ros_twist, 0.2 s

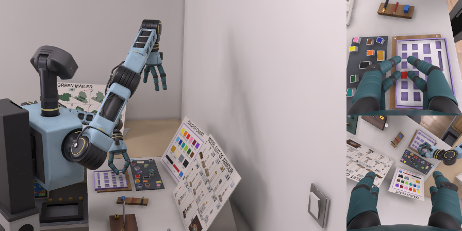R 472 -32 464, 0 0 -100, 0 100 0, 112, tips 19 -66 131, 19 66 131, -19 66 131, -19 -66 131. L 411 105 48, -21 -54 -81, -87 48 -9, 11, tips 19 13 131, 19 -14 131, -19 -14 131, -19 14 131. Base. Camera -627 -1516 931, 60 73 -31, 78 -63 2

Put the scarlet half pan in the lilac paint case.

right_twist: {linear: {x: 0.000, y: 0.000, z: 0.000}, angular: {x: 0.00, y: 0.00, z: 0.00}}
right_gripper: {position: 0.112}
right_thumb: {thumb_x: 0.000, thumb_y: 0.000, thumb_z: 0.000}
right_index: {index_x: 0.000, index_y: 0.000, index_z: 0.000}
right_middle: {middle_x: 0.000, middle_y: 0.000, middle_z: 0.000}
right_ring: {ring_x: 0.000, ring_y: 0.000, ring_z: 0.000}
left_twist: {linear: {x: 0.010, y: 0.002, z: -0.033}, angular: {x: 0.00, y: 0.00, z: 0.00}}
left_gripper: {position: 0.011}
left_thumb: {thumb_x: 0.000, thumb_y: 0.000, thumb_z: 0.000}
left_index: {index_x: 0.000, index_y: 0.000, index_z: 0.000}
left_middle: {middle_x: 0.000, middle_y: 0.000, middle_z: 0.000}
left_ring: {ring_x: 0.000, ring_y: 0.000, ring_z: 0.000}
cmd_vel: {linear: {x: 0.000, y: 0.000}, angular: {z: 0.00}}
